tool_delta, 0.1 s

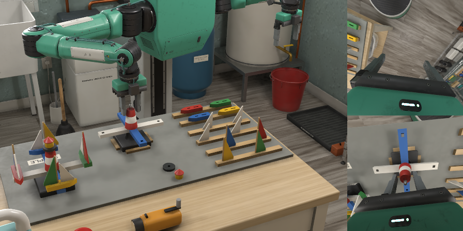R -144 850 1582, 0 100 0, 87 0 50, 44. L 471 739 2001, 0 100 1, 78 -1 62, 110. Base. Camera 1833, 0 48 88, 100 -1 0

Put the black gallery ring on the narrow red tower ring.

R499500491500500500500 L500500500 B500500500
